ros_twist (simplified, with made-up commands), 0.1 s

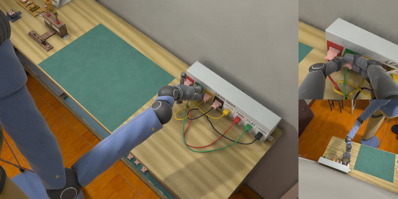R 336 -881 64, 55 -53 -65, -51 -83 25, 3, tips 0 -17 176, 15 -2 169, -15 19 175. Base. Camera -528 -655 1261, 56 -1 -83, -2 -100 0

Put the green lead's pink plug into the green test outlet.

twist: {linear: {x: -0.024, y: 0.022, z: 0.002}, angular: {x: 0.00, y: 0.00, z: 0.00}}
gripper: {position: 0.000}
thumb: {thumb_x: 0.000, thumb_y: 0.000, thumb_z: 0.000}
index: {index_x: 0.000, index_y: 0.000, index_z: 0.000}
middle: {middle_x: 0.000, middle_y: 0.000, middle_z: 0.000}
cmd_vel: {linear: {x: 0.000, y: 0.000}, angular: {z: 0.00}}
